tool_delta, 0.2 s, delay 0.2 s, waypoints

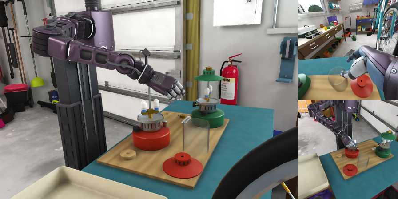R 87 204 774, 52 68 52, 70 0 -71, 19, tips 13 17 105, 12 62 105, 5 36 62, -8 34 55, -18 33 50. Base. Camera 1281, -1 28 96, 100 4 0

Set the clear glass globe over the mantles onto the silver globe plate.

R492513550507503493501t500500499i499500500m500500499r500500499l500500500 B500500500
